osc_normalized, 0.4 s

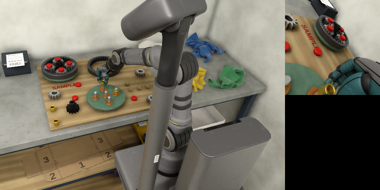R 474 147 78, 0 0 -100, 95 32 0, 15, tips 13 26 104, 20 54 105, 5 54 105. Base. Camera -464 419 814, 69 -35 -63, -38 -92 10

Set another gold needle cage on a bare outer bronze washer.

[0.001, 0.002, -0.108, 0.000, 0.000, 0.000, 0.99, 0.000, 0.000, 0.000, 0.000, 0.000, 0.000, 0.000, 0.000, 0.000, 0.000, 0.000, 0.000]
